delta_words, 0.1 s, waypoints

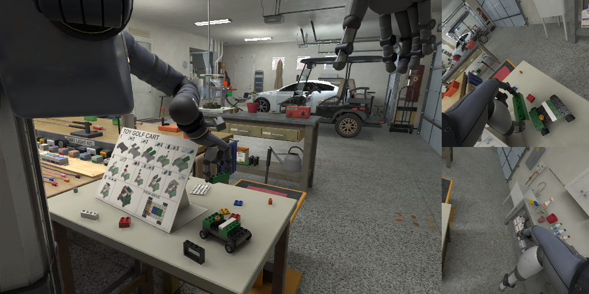R 218 -27 398, 0 100 0, 92 0 40, 96, tips 15 -12 123, 21 106 124, 4 106 125, -13 107 122, -28 104 102. L -7 265 705, 2 100 0, -66 1 -75, 37, tips 11 -11 124, 20 -82 126, 6 -45 63, -10 -43 56, -22 -41 51. Base. Camera 458, 0 25 97, 100 -1 0

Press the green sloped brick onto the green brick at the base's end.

R left 1 up 1 away 2 tipaway 0 L left 14 down 79 away 6 tipleft 1 close 15t508462491i500538489m500500500r501501500l501501501 B500500500
